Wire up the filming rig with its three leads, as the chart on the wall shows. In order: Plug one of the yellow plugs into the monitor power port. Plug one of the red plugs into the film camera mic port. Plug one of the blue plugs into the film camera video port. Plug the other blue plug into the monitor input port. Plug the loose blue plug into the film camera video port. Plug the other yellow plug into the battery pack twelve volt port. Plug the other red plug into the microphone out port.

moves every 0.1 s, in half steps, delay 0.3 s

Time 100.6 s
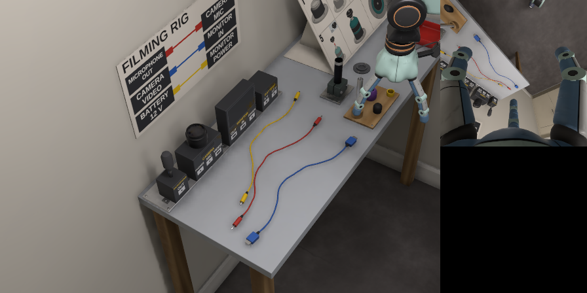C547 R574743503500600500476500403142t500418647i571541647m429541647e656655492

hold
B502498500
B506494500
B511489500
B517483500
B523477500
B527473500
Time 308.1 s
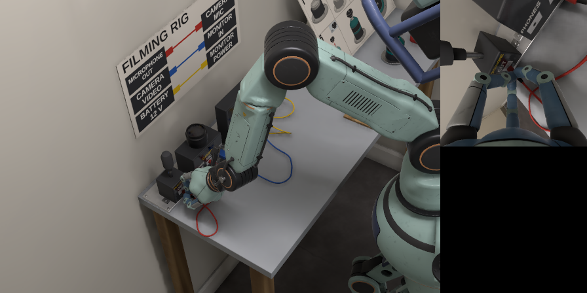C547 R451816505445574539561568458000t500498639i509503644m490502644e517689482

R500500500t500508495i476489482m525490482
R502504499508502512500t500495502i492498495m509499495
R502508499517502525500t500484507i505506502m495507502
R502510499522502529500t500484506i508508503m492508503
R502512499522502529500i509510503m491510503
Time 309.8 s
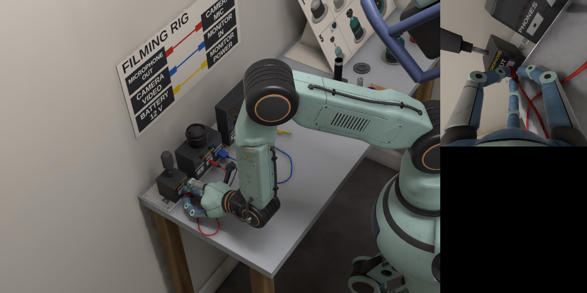C547 R452818505427542554534591476014t500485647i513508647m487508647e507705475

Rt500509496i491495495m509495495
Rt500510496i490495495m510495495
Ri489494495m511494495
Rt500511496i488493494m512493494
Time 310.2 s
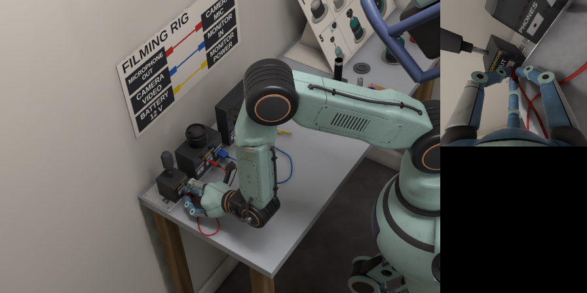C547 R451818505427542554534591476009t500487646i511506646m490506646e507705475

Rt500511495i487492493m513492493
Rt500512494i486492492m514492492
Rt500513493i485491490m515491490
R497500502t500514493i484491490m516491490
R492500506t500514492i483490489m517490489
R488500508t500515492i482490488m518490488
R485500510i482489488
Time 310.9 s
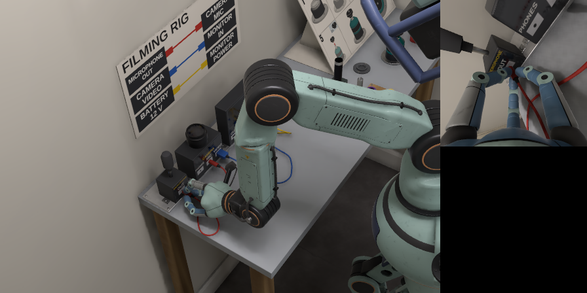C547 R451818505427542554534591476008t500488646i510506646m490506646e507705475

R482500512i481488487m518488487
R481500515t500515492i480486486m520486486
Ri478485484m521485484
R488502508t500515491i477485483m522485483
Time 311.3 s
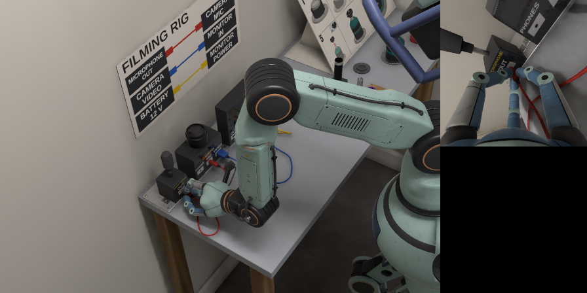C547 R450818505427542554534591476007t500490645i510508646m491508646e507705476

Rt500517491m523485483
Rt500517490i476485482m523485482
Rt500518490i475484481m525484481
hold
R490502507
R497502502t500517490
R502502499
R502502499i476484482m524485482
